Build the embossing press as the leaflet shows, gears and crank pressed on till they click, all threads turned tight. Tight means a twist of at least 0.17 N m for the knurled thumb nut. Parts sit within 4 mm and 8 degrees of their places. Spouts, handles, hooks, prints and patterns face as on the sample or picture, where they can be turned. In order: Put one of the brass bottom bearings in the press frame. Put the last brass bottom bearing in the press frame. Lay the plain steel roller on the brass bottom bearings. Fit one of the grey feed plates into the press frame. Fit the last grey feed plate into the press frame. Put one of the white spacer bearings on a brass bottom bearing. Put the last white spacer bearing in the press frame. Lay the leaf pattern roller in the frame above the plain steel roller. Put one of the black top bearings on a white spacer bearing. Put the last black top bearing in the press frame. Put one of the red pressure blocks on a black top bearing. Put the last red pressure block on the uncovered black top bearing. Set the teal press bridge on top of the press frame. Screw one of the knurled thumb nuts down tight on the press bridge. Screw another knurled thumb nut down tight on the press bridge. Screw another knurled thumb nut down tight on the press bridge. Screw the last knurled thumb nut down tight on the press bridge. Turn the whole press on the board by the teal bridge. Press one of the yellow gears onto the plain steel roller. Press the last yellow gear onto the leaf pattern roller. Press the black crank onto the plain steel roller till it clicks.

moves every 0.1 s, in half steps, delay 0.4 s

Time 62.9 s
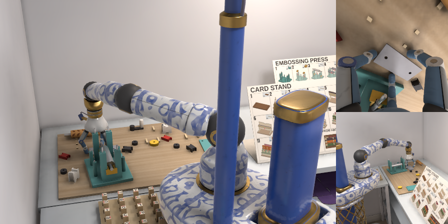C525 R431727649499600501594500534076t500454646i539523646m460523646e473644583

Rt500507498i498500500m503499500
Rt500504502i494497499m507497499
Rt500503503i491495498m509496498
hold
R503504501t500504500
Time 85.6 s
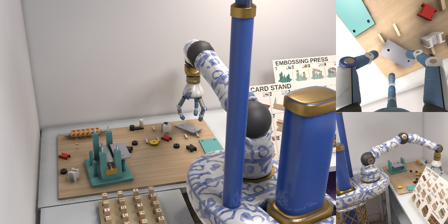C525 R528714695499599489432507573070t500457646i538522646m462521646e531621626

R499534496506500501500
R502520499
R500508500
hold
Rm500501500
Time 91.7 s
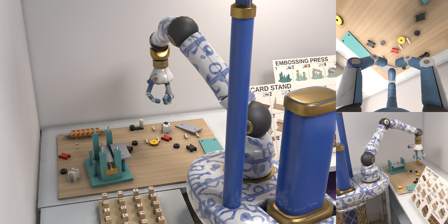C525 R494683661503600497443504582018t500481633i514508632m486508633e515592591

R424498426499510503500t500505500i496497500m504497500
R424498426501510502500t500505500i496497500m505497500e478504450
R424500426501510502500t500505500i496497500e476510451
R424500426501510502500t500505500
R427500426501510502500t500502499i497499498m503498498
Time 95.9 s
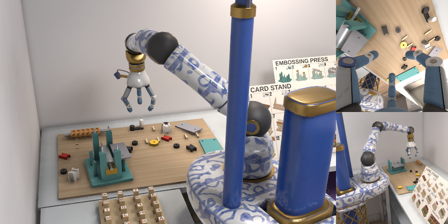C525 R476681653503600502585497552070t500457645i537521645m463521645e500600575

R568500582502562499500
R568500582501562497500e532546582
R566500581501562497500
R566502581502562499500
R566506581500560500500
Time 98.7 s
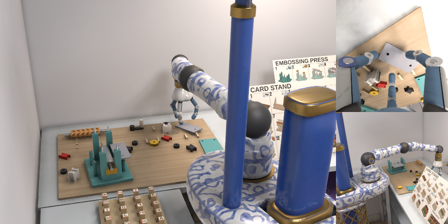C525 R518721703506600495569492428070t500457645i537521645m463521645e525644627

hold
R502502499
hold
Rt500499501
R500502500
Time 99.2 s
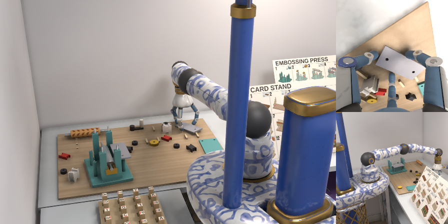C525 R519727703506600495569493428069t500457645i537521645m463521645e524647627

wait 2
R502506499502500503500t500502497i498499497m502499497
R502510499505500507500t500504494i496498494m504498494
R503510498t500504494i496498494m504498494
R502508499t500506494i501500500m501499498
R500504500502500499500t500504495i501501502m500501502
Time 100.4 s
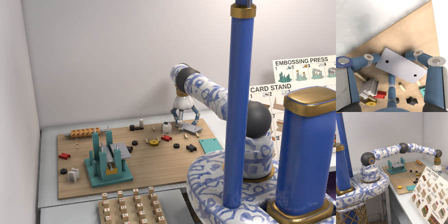C525 R519729703503600499569497428062t500464637i536520642m465520641e521645626

hold
Rt500503500
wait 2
R501500497
R501496497
R500494500
R500490500
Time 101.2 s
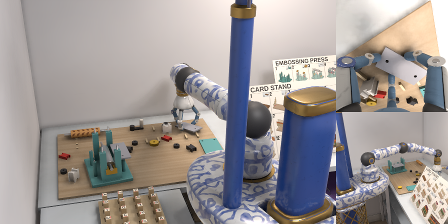C525 R519728703503600499569497428059t500465640i534519640m466518640e521645625

R500486500t500501500
R500480500
R502470499
R500460500
R500440500
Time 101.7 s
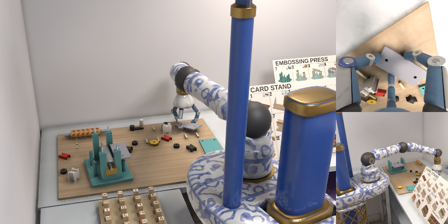C525 R519727703503600499569497428057t500467640i534517640m466517640e521644625

R500420500
R499404498e501456494
R498396497498498501500e504456492
R490398485498490501500
R478406472499478498500
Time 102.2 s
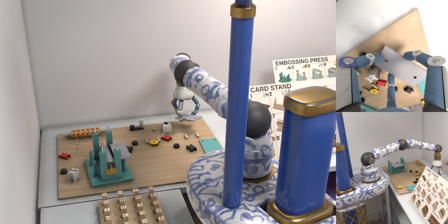C525 R519715703503600499569497428057t500467640i534517640m466517640e520638624

R458430449499460498500
R442460431498448501500
R434482422498440501500
R432494418500436500500e447462420
R430500417500436500500
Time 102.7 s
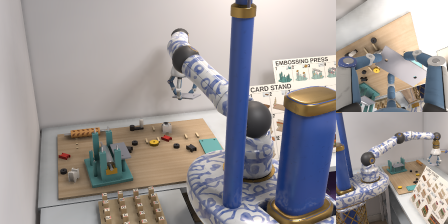C525 R515688698503600499578497437057t500467640i534517640m466517640e519624619

R430500417498436501500
R432500418497436499500
R432500418497438499500
R432498418498438501500e483474434
R432498418498436501500
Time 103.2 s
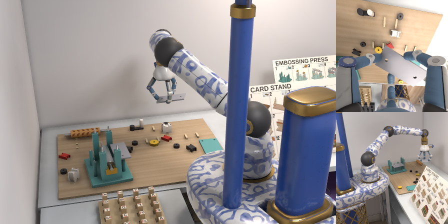C525 R497685677502600501600498491057t500467640i534517640m466517640e505610598

R432500418498436501500
R432500418498438501500
R432498418498438501500
R432498418498436501500
R433498420499436498500e496492456
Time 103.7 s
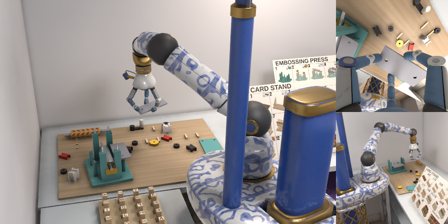C525 R478685654501600502587498550057t500467640i534517640m466517640e500602579

R433498420499438498500e494498460
R432500418497438499500e498498465
R432500418497438502500e497500471
R432500418497438502500
R433502420498438501500
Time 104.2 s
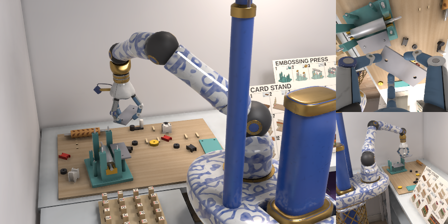C525 R459685631500600502543498590057t500467640i534517640m466517640e500597566

R441520429498444501500
R450542442498454501500
R470562467498474501500
R490574490500492500500
R502564499
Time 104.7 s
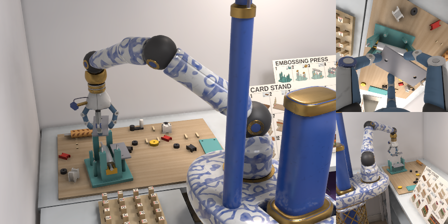C525 R440686608499600500484500599057t500467640i534517640m466517640e499597557

R503544501
R503522501
R501508502
hold
hold
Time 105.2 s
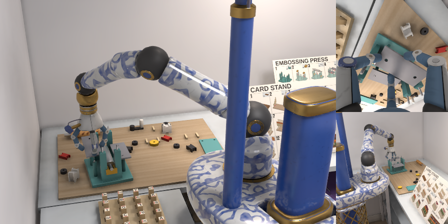C525 R435702602500600500468500595057t500467640i534517640m466517640e493605556

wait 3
R498500501494500495500
R497502502489500488500
R498504504486500483500
R497506502485500481500
R499512503487500485500
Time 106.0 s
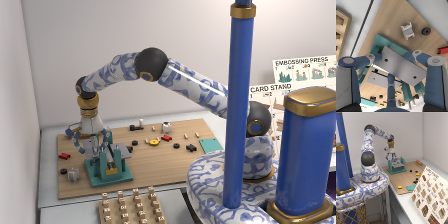C525 R435704602499600500468500595057t500467640i534517640m466517640e493606557

R501516502492500491500
R501512502
R500504500
hold
hold
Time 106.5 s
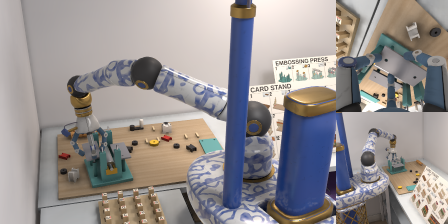C525 R435706602514598488469516594057t500467640i534517640m466517640e488616565

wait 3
R500506500
R501512502
R501514502
R500510500
R500506500
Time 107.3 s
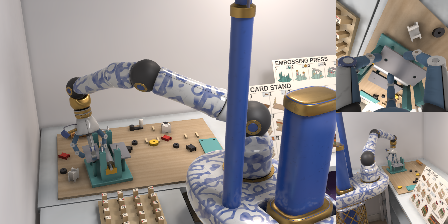C525 R435708602515598487469517594057t500467640i534517640m466517640e488618567

hold
hold
hold
hold
hold
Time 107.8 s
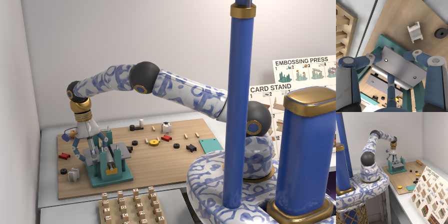C525 R435710603515598487469517594057t500467640i534517640m466517640e487620567

hold
Rt500499501i493499499m507499499
Rt500496502i496501501m503501501
Rt500494503i501503504m499503503
Rt500494503i502504504m498504503
Rt500495502m498504502
Rt500497501i501502502m499504502
Ri500501501
Ri499500500m498504502
hold
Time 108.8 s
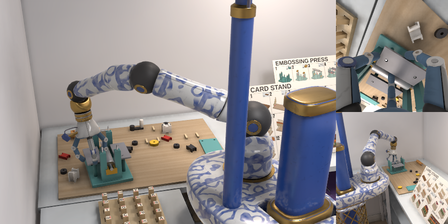C525 R435710603515598487469517594064t500461643i536520643m465518643e487620567

Rm497505501
hold
hold
R501500502m496505501
R501500502498498501500
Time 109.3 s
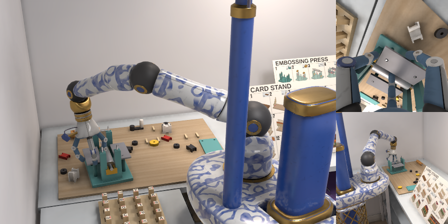C525 R435710602515598487469517594066t500459644i536521644m466519644e487620567

R501494502i500499499m496505501
R501482502e501494494
R500466500m496503500
R501448497m500498499
R502434499i500501500m502497499
R500426500m503497499
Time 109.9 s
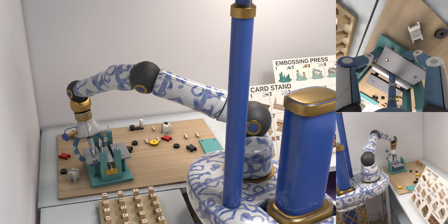C525 R435710602515598487469518593067t500459644i536521644m464522644e488619567

R500432500m502498500
R500450500
R500470500
R500486500
hold
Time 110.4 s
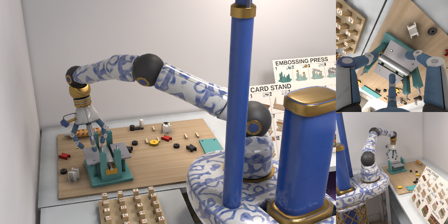C525 R435695603514598487468517593068t500459644i536521643m463522644e490613566

hold
hold
hold
hold
hold
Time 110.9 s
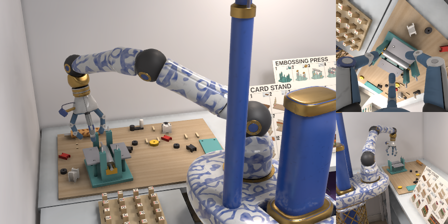C525 R435687603515598486469518593067t500459644i536521643m464521644e492610566

Rt500500501i499499501
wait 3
Rt500500501
hold
hold
Ri499500501
hold
Rt500501501
hold
hold
R494498499502492499500t500501501i497498502m503498502
R486502497503482498500t500501500
R474518494505468497500m503498502
R464532493508454497500i497498502m503498502
R455542492511444498500i497498501m503498501
R453548489513438498500i496497501m503498501
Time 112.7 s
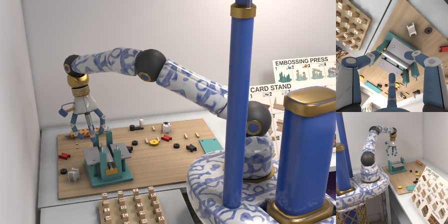C525 R434687603515598487466517593065t500460647i534520646m464521644e491610566

R450550488513436501500i495497500m503498501
R452548490512438504500i495497500m503498501
R455544492512442504500i494497499m504498501
R463540492509450503500i494497499m505498500
R474536494507466503500i494497499m505497500
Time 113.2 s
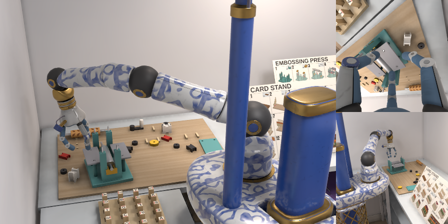C525 R424696601520598504430512570057t500461646i529517648m469518647e486624566

R489532498504484502500i495497499m505497500
R497520499i495497499m505497499
R498508501501498502500m506497499
Rm506497499
Rm505497499
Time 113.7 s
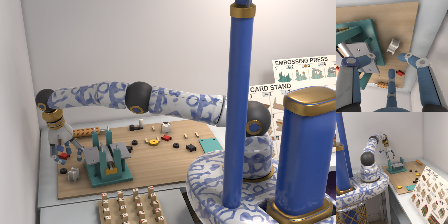C525 R413708599512597522404505529047t500460646i521513647m474515648e483634562

hold
hold
hold
R502512499
R502524499498502501500
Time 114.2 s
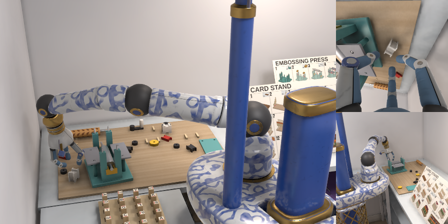C525 R413711599511597523404504527037t500461646i516510646m482511647e483635561

R500534500
R500540500
R500536500
R500526500
R500516500
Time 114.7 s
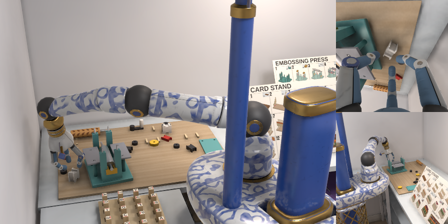C525 R413714599510597522404504527036t500461646i516510646m483510646e482636561

hold
hold
hold
hold
hold
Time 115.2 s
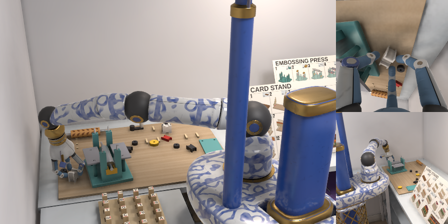C525 R413722599510597522404504528036t500461646i516510646m483510646e482641562

hold
Rt500504502i497498500m504498500
hold
Rt500504502i496498500m504498500
Rt500504502i497498500
Rt500505501
Rt500506501m501499500
Rt500508500
Rt500508499
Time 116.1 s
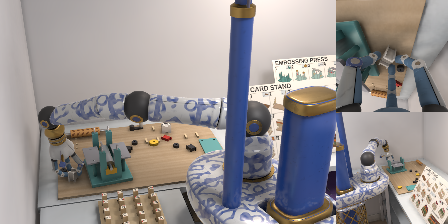C525 R413722599510597522404504527028t500465649i513508646m487508647e482641562

Rt500509499
Rt500510498
Ri500497500m501497500
Ri500495499m501495499
R500498500i500493499m501492498
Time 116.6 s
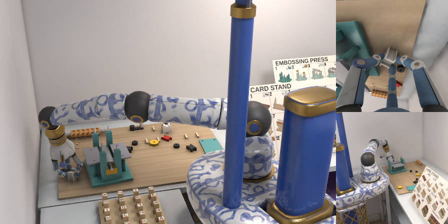C525 R413722599510597522404504527022t500472650i512508647m488508647e482641562

R501486502i500492498e501494487
R503468501e501480487
R504446499500504500500
R508428502500506500500
R510414500500508500500
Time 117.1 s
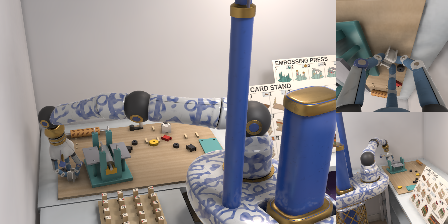C525 R413722599510597522404504527021t500473650i512508647m488508647e482641562

R513404498502510499500
R513402498502510499500
R517404500500512500500
R536422499500526500500
R557444497499544498500
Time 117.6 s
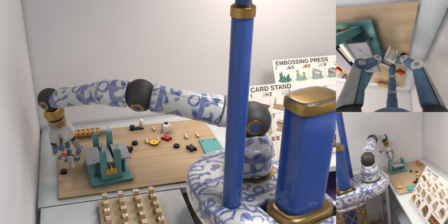C525 R415703599511597522405504532021t500472651i512507647m488507647e483631559

R569470498499554498500
R578490500501558497500
R581496498501560497500e524456469
R578494497500562500500
R572490499500556500500
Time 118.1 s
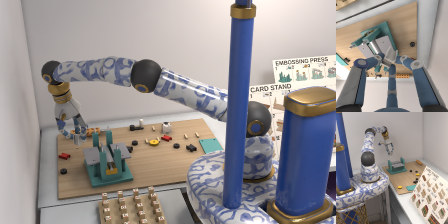C525 R425683598516597518417504556021t500472651i512507647m488507647e488615557

R562490501499546498500
R542502500501532497500
R519514499501516497500
R507512500500506500500
R503506501500502500500
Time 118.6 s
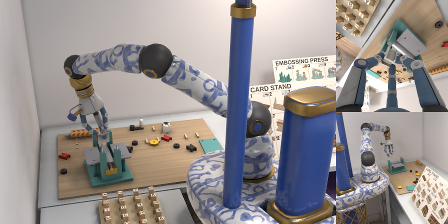C525 R446681598523597506458504591021t500472651i512507647m488507647e496601550

hold
hold
hold
hold
hold
